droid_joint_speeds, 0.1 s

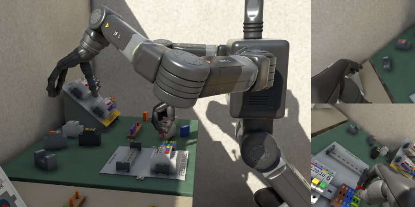R joints 96 2 -104 128 55 -100 128, 302 47 104, 1 0 -100, 100 -3 1, 4, tips 15 37 124, 24 56 126, 6 56 125, -10 43 56, -22 42 51. L joints 94 59 -69 103 70 -84 42, 524 296 284, 0 0 -100, -100 0 0, 96, tips 15 12 123, 21 -106 124, 4 -106 125, -13 -107 122, -28 -104 102. Torso joints 296. Base. Camera 160 1099 458, 16 -96 -23, -99 -16 1

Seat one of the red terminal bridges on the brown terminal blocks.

[-0.49, -0.22, 0.00, -0.20, -0.34, -0.28, -0.05, 1.00, 0.000, 0.000, 0.000, 0.000, 0.000, 0.000, 0.000, 0.000, 0.000, 0.000, 0.000, 0.000, 0.000, 0.000, 0.000, -0.02, -0.01, -0.01, 0.00, -0.02, 0.01, 0.01, 0.00, 0.000, 0.000, 0.000, 0.000, 0.000, 0.000, 0.000, 0.000, 0.000, 0.000, 0.000, 0.000, 0.000, 0.000, 0.000, 0.008, 0.000, 0.000, 0.00]
